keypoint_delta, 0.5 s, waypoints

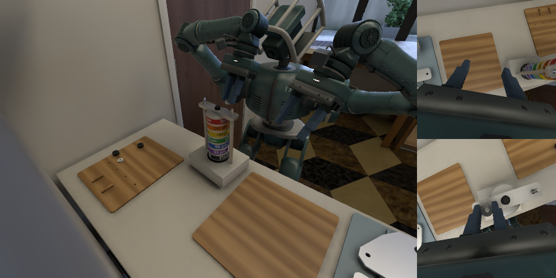R 52 259 565, -34 91 -25, -61 -1 79, 22. L 179 252 384, -53 81 -23, -40 0 92, 63. Base. Camera 573, -3 59 81, 100 4 0

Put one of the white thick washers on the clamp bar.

R525501494498499504505500495 L500500500
